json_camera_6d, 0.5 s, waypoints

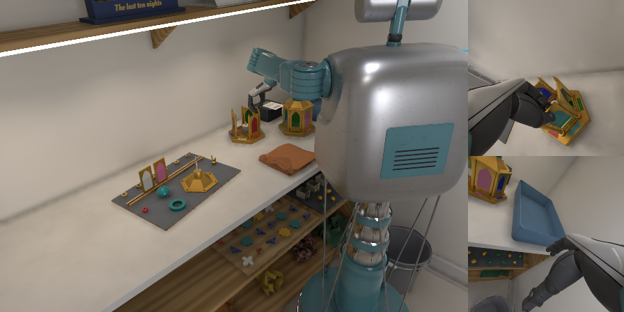R 694 -183 1432, 6 87 50, -8 -49 87, 96, tips 15 -12 123, 21 106 124, 4 106 125. L 110 -220 1584, 6 86 50, 99 -9 5, 0, tips 15 -39 125, 21 -56 125, 4 -53 125. Base. Camera 733, -6 -87 -50
{"right": {"position": [0.694, -0.183, 1.432], "rotation": [-0.995, 0.088, -0.041, -0.079, -0.491, 0.867], "gripper": 0.096, "thumb": [0.015, -0.012, 0.123], "index": [0.021, 0.106, 0.124], "middle": [0.004, 0.106, 0.125]}, "left": {"position": [0.110, -0.220, 1.584], "rotation": [-0.084, -0.498, 0.863, 0.995, -0.090, 0.045], "gripper": 0.000, "thumb": [0.015, -0.039, 0.125], "index": [0.021, -0.056, 0.125], "middle": [0.004, -0.053, 0.125]}, "base": [0.000, 0.000, 0.000]}

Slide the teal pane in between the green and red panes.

{"right": {"position": [0.694, -0.182, 1.432], "rotation": [-0.995, 0.088, -0.041, -0.079, -0.491, 0.868], "gripper": 0.096, "thumb": [0.015, -0.012, 0.123], "index": [0.021, 0.106, 0.124], "middle": [0.004, 0.106, 0.125]}, "left": {"position": [0.110, -0.217, 1.586], "rotation": [-0.075, -0.498, 0.864, 0.996, -0.085, 0.038], "gripper": 0.000, "thumb": [0.014, -0.051, 0.121], "index": [0.020, -0.050, 0.123], "middle": [0.005, -0.047, 0.122]}, "base": [0.000, 0.000, 0.000]}
